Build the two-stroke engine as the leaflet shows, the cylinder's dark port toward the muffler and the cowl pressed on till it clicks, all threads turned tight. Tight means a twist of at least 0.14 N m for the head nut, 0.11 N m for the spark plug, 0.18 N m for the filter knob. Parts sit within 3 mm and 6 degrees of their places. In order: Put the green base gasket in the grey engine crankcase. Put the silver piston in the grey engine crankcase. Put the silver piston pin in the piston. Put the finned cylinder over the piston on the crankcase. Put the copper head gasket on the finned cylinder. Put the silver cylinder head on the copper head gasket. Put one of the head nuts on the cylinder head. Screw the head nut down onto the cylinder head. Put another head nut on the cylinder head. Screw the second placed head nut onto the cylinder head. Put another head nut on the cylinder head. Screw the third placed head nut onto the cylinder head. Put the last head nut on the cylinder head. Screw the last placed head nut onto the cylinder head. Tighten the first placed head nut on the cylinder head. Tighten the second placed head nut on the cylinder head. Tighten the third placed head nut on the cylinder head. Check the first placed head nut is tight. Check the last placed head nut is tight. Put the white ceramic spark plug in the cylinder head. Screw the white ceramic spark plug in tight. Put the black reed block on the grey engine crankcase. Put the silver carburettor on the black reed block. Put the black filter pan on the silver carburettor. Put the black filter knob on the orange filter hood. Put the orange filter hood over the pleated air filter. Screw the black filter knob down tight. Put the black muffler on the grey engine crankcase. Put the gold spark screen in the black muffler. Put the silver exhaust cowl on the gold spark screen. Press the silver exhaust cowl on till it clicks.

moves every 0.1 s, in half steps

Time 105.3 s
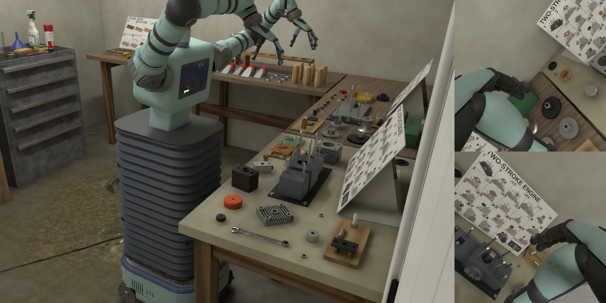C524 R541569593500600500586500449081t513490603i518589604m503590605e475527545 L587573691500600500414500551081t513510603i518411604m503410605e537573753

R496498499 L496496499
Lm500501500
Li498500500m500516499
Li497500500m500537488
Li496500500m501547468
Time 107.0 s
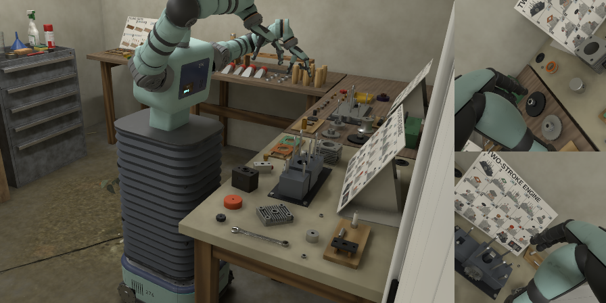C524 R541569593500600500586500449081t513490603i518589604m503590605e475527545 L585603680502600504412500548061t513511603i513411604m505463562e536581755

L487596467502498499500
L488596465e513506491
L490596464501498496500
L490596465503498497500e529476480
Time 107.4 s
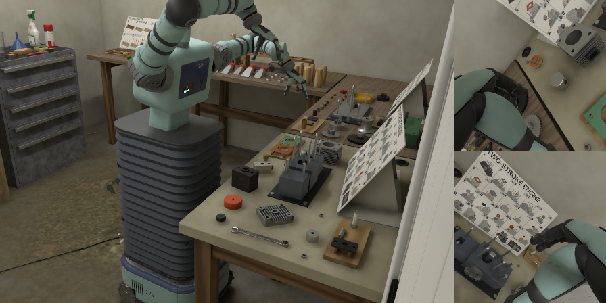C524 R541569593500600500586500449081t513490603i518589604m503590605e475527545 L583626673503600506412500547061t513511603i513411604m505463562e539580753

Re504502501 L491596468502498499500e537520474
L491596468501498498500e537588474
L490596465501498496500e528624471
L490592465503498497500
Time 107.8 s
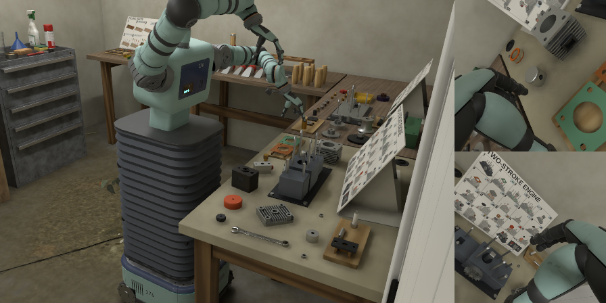C524 R541569593500600500586500449081t513490603i518589604m503590605e475527545 L582648666504600508411500546061t513511603i513411604m505463562e546595748

L489584467503498497500
L491568474
L493550481502498499500
L495530488
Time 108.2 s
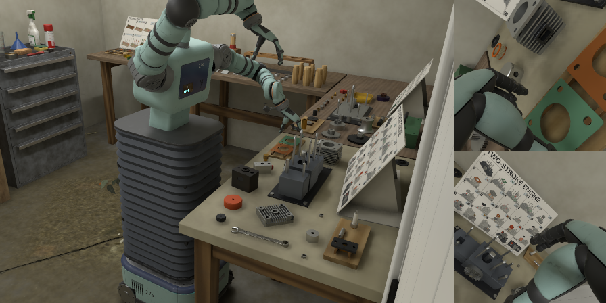C524 R541569593500600500586500449081t513490603i518589604m503590605e475527545 L580662661505599510410499544061t513511603i513411604m505463562e546613741

L497510495
hold
hold
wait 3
L496492499
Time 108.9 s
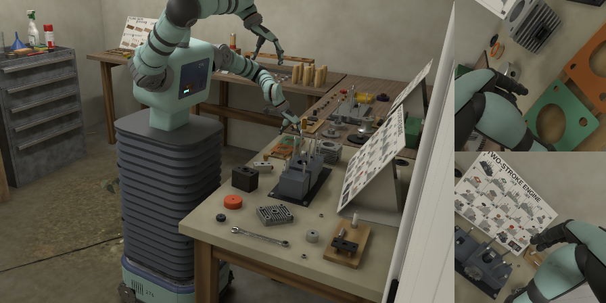C524 R541569593500600500586500449081t513490603i518589604m503590605e475527545 L580663660505599510410500544061t513511603i513411604m505463562e546615740

hold
hold
L498500501
L500512500
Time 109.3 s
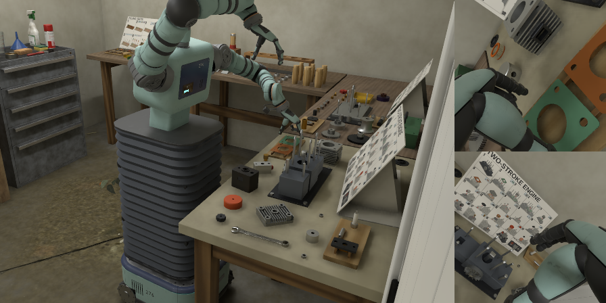C524 R541569593500600500586500449081t513490603i518589604m503590605e475527545 L580663661505599510410500544061t513511603i513411604m505463562e546615741

L500524500501500498500
L498526499
L498520499
L498510499
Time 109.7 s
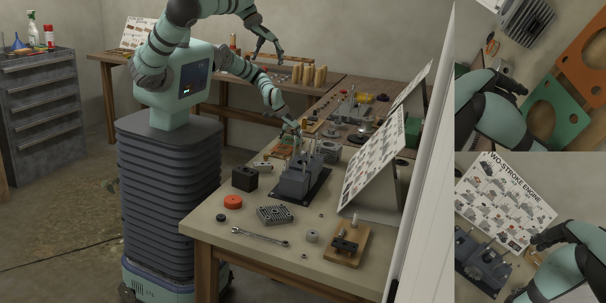C524 R541569593500600500586500449081t513490603i518589604m503590605e475527545 L581668661505599511410500544061t513511603i513411604m505463562e545618740

hold
hold
hold
L498496499500502500500t500495501i500505501
hold
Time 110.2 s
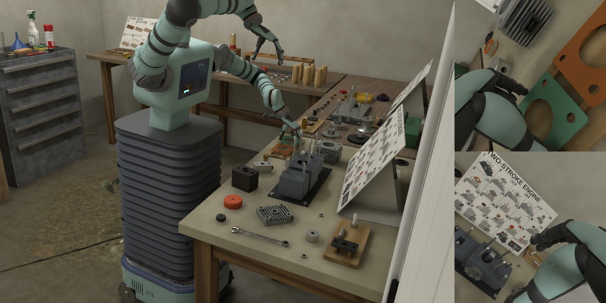C524 R541569593500600500586500449081t513490603i518589604m503590605e475527545 L580669660505599511411500545059t513510604i513412604m505463562e544618740

Lt500495501
Lt500498500i500507500
hold
Lt500492501i500507501
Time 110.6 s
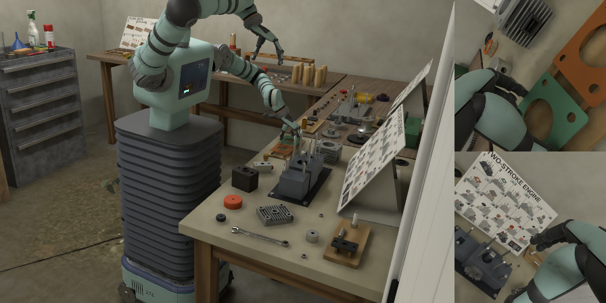C524 R541569593500600500586500449081t513490603i518589604m503590605e475527545 L580669660505599511411500545053t513507604i513419605m505463562e544618740

Lt500476502i500518502m501500498
Lt501463500i501531500m501500497
Lt502461499i502536498
Lt502462497i502538496m500500497
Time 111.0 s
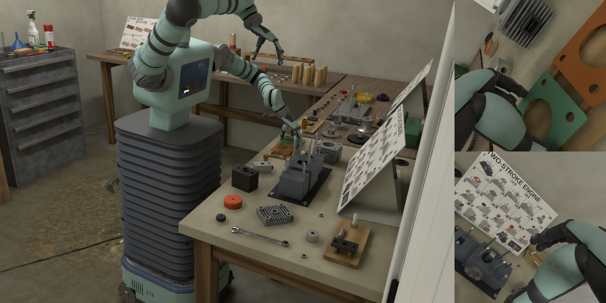C524 R541569593500600500586500449081t513490603i518589604m503590605e475527545 L580669660505599510411500545049t512503605i513419605m506463560e544618740

Lm500500497
R497500503502500501500
R496506511510498501500 Lm500500497
R495514524522496503500e505514489
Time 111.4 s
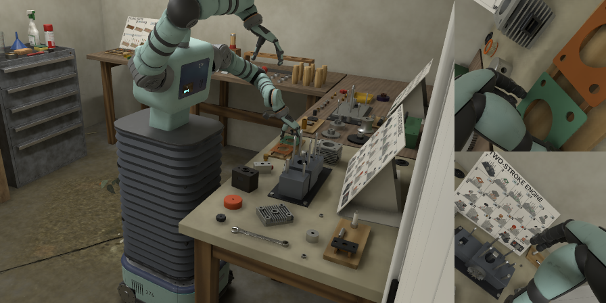C524 R541570594499600503587502450081t513490603i518589604m503590605e476528544 L581669661505599511411500545049t513504605i511420605m506463557e545618740

R491520535534496506500e507518485
R487524548545498510500e512528481 Li504536497m500500498
R483522564557500513500e514536475
R477514575570502517500e516546469
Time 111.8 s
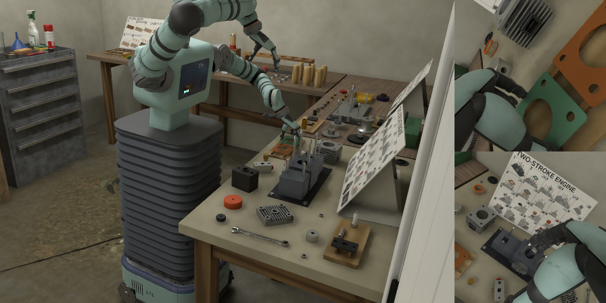C524 R539575607492593535586524456081t513490603i518589604m503590605e478533541 L580669660505599510411500545049t513503605i512420605m506463554e545618740

R472500584583506523500e514554462 Lt500462497m500499498
R467480586595512531500e514560462
R467456580607520541500e509570457
R472428565616528552500e505578456
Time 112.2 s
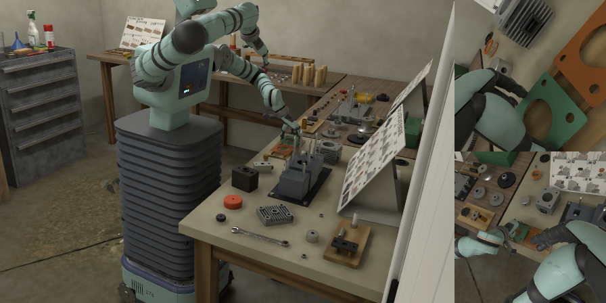C524 R532570627482545587572566480081t513490603i518589604m503590605e481545533 L581669661505599510411500545050t512503604i512420605m506462552e544618740

R484402537622532565500e502584459
R504386501627536576500e493588456
R527384460632538588500e489596459
R548396417635538598500
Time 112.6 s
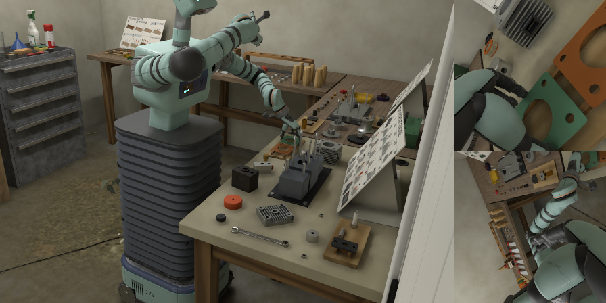C524 R534544629512451587528585544081t513490603i518589604m503590605e479562524 L580669660505599510411500545050t511503604i512420605m506462552e544618740

R567426376636536604500
R578470346636536609500
R578522327636534610500
R564572325632534607500e456596480
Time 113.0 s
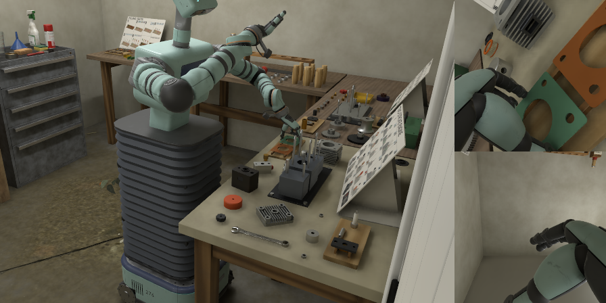C524 R553536594580440507503515599081t513490603i518589604m503590605e472582517 L580669660505599510411500545050t511503604i512420605m506462552e545618740

R543614333627536604500e452592487
R516646352618536599500e448584492
R487666377609538594500e445574496
R459672402598542589500e444564498
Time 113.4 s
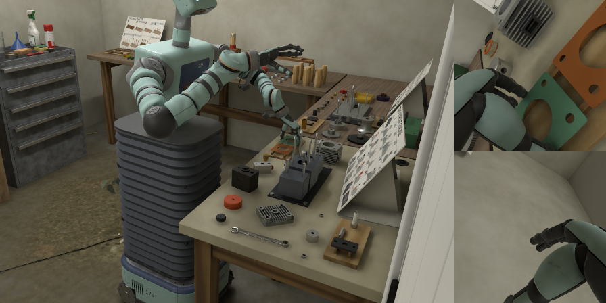C524 R558570560589528465545447572081t513490603i518589604m503590605e460600515 L580669660505599510411500545050t511503604i512420605m506462552e544618740

R437664424588542583500e443554501
R420648446575542577500e447546503
R411630464561540569500e450536506
R407610476548536561500e453530504
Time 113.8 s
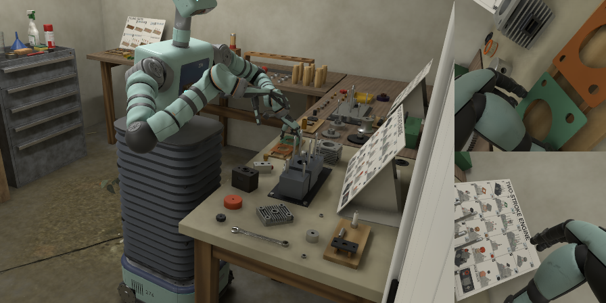C524 R541606548546586478589458521081t513490603i518589604m503590605e447611516 L580669660505599510411500545050t511503604i512420605m506462552e544618740

R411586483537530555500e459522504
R419568490530524547500e469516507 Lt503462497
R433550494522520538500e472510504
R444536498516516530500e480506502
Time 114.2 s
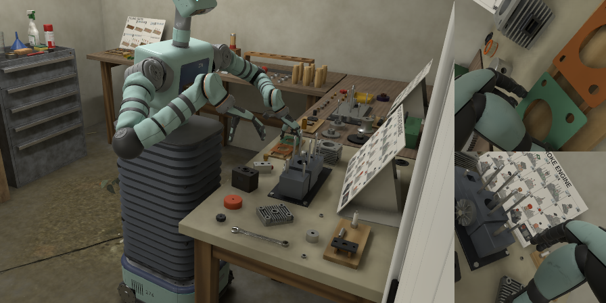C524 R523622546511599495599489496081t513490603i518589604m503590605e438616517 L580669660505599511411500545050t512503604i512420605m506462552e544618740

R461524498510512522500e487504502
R477512499505506512500e494502500
R490502499e498502501
R496498499499500502500
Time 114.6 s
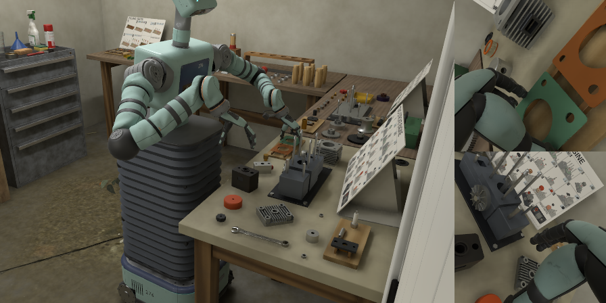C524 R517626546501600500600499491081t513490603i518589604m503590605e435617517 L580669660505599511411500545050t512503604i512420605m506462552e545618740

hold
hold
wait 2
R498496501
R497494503
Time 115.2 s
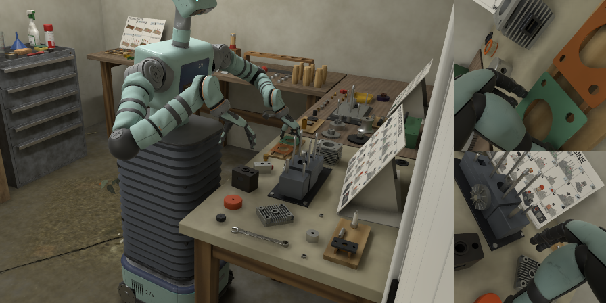C524 R517626546500600500600500491081t513490603i518589604m503590605e435616517 L580669660505599511411500545050t512503604i512420605m506462552e544618740

hold
hold
hold
R496498499500502500500 L499460498
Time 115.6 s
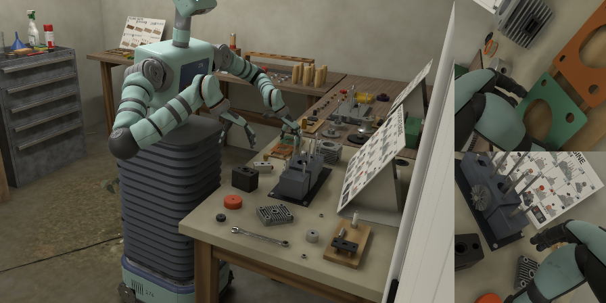C524 R516626546500600500600500490081t513490603i518589604m503590605e435616517 L580668660505599511411500545050t512503604i512420605m506462552e544618740

L497424489
L495418463
L495422436500502500500
L495428419
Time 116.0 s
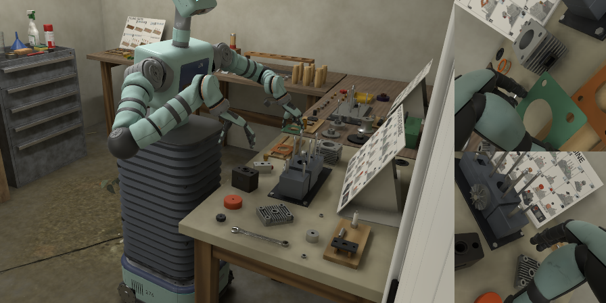C524 R516626546500600500599500490081t513490603i518589604m503590605e435616517 L580650650506599510411500546050t512503604i512420605m506462552e553615733

L495434413
L495434413
L493434412
L493434412
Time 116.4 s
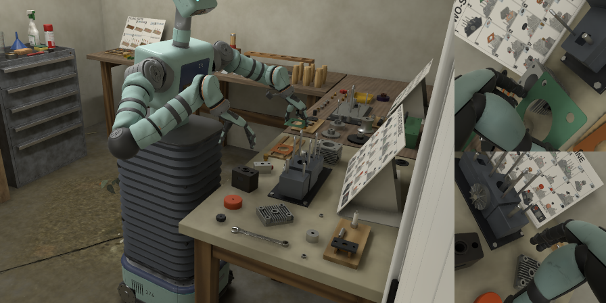C524 R516626546500600500599500490081t513490603i518589604m503590605e435616517 L579637630506599511411500546050t512503604i512420605m506462552e565614710

L493434412
L493436412
L493436412
L493436412
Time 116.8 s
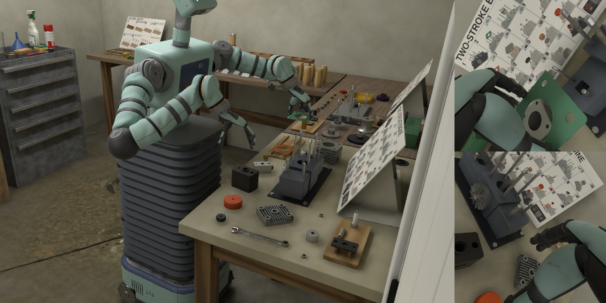C524 R516626546500600500599500490081t513490603i518589604m503590605e435616517 L578623610506599511411500546050t512503604i512420605m506462552e573603687

L493442412
L493454406e490478403
L493468400496502501500e478494399
L494482398e470500401
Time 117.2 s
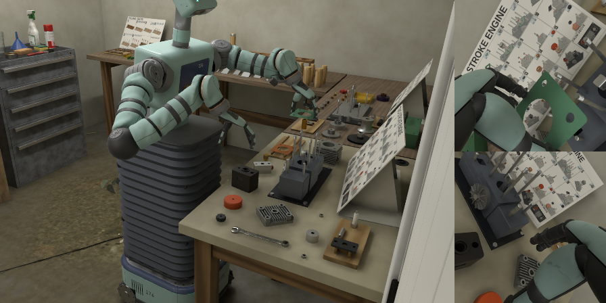C524 R516626546500600500599500490081t513490603i518589604m503590605e435616517 L577614588505599511411499546050t512503604i512420605m506462552e571596665

L495494400e462502407
L495512413
L496530432499502498500
L498540464
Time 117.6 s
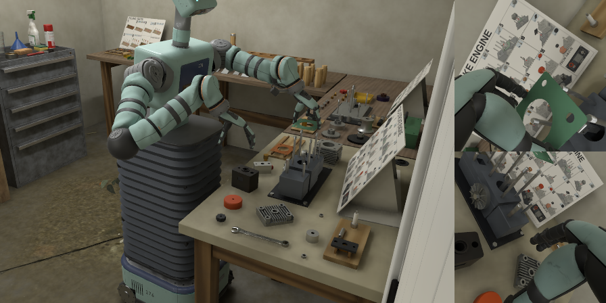C524 R516626545500600500599500490081t513490603i518589604m503590605e435616517 L576618569505599512412499547050t512503604i512420605m506462552e563596648

L500542492
L501526504
hold
L499500504498500499500
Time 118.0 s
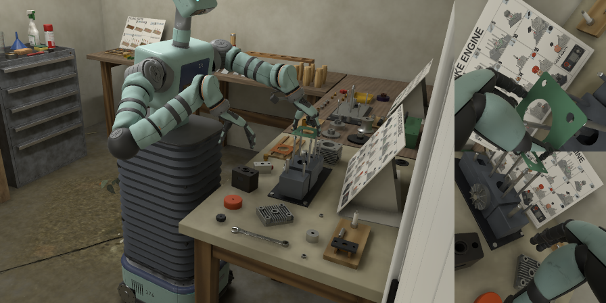C524 R516626546500600500599500490081t513490603i518589604m503590605e435616517 L576623569506599511412500547050t512503604i512420605m506462552e562599647

hold
Rt500502501i500498501m500497500
Rt500508501i500492501m500492500
Rt500511501i500489501m500488500 L501500502501500498500
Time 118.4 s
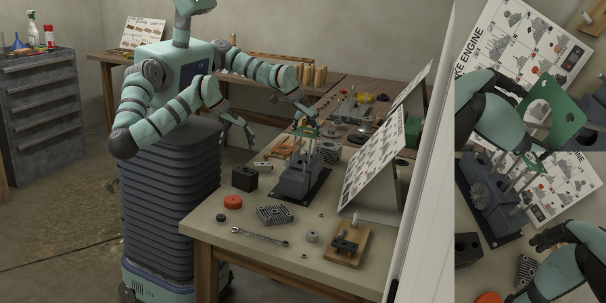C524 R516626545500600500599500490077t513494604i518584606m503585605e435616517 L576623569506599510412500547050t512503604i512420605m506462552e562599648

Rt500512500i500488500m500488500 L499504502
Rt500512500i500489500m500488500 L499508504
Rt500512500i500489500m500488500 L499510504
Rt500514500i500488500m500488500 L499508504
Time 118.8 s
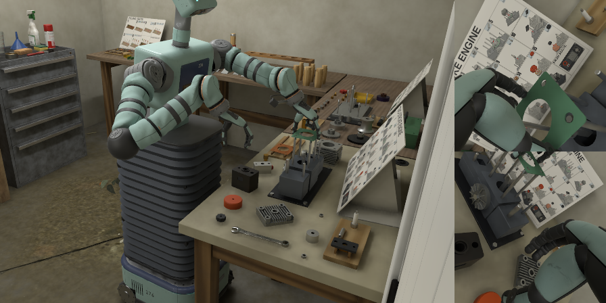C524 R516626545500600500599500490048t513509605i518569606m503569605e435616517 L576626569507599511412501547050t512503604i512420605m506462552e562600648

Rt500513500i500489500m500488500
Rt500511500i500490500m500490500
Rt500508499i500493499m500497499 Lt504461498
Rt500499500i500498500m500498500
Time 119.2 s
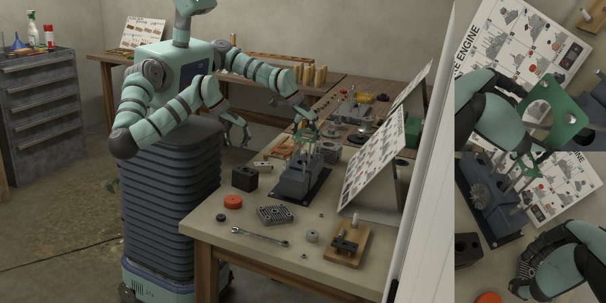C524 R516626545500600500599500490025t513521604i518558605m504560605e435616517 L576626569507599511412501547050t512504604i512420605m506462552e562601648

Rt500501500i500498500m500499500
Rt501515496i500489498m500494499
R499496504t500501500i500499500m500498500 L499498504
Rt501508498i500495498m500496499 L498498506
Rt499493502i500505501m500501501
